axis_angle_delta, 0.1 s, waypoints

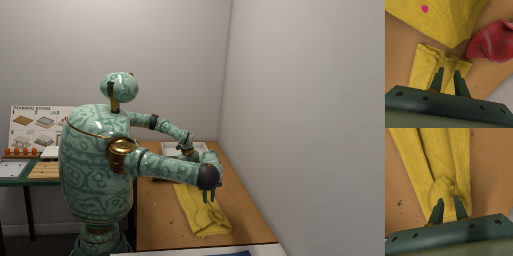R 472 -186 89, 7 -2 -100, 100 -5 7, 25. L 487 78 84, 17 -6 -98, 98 5 17, 25. Base. Camera -102 -1266 878, 37 86 -34, 93 -37 7

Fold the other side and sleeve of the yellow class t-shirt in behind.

right position: 0.1 -0.1 0.7; rotation: 0.24 0.92 0.30 1.7
left position: -0.3 0.0 0.8; rotation: 0.12 0.86 0.50 3.0
base: 0.0 0.0 0.0
